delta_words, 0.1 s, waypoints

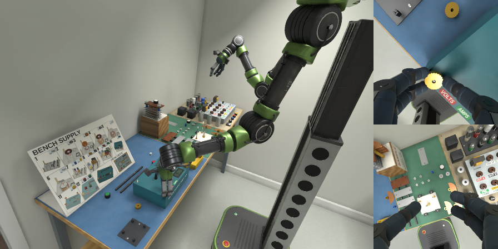R 211 313 1368, -32 93 20, 65 6 75, 42, tips 0 -30 145, 12 29 147, -12 29 146. L -36 660 648, 1 100 -4, -30 4 95, 18, tips 0 17 146, 12 -18 147, -12 -18 147. Base. Camera 1556, 4 46 89, 100 -9 0

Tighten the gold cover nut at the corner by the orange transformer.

R right 0 tipaway 0 close 1t500500500i500500500m500500500 L down 1 cw 1 close 18t500466479i500530485m500530485 B500500500
